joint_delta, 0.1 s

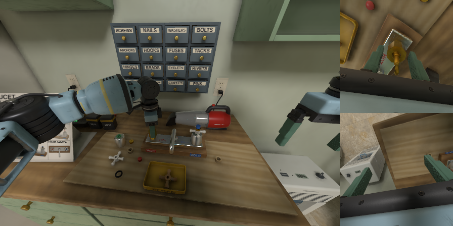R joints 140 58 -88 109 -68 108 -126, 425 -302 244, -1 0 -100, 0 100 0, 110. L joints 121 26 -91 79 95 -93 -18, 573 141 104, 0 1 -100, 95 32 1, 51. Torso joints 433. Base. Head 7 32. Camera 188 11 454, 84 11 -54, 12 -99 0

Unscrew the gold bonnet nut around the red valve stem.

L493501501502494504461500 B500500500
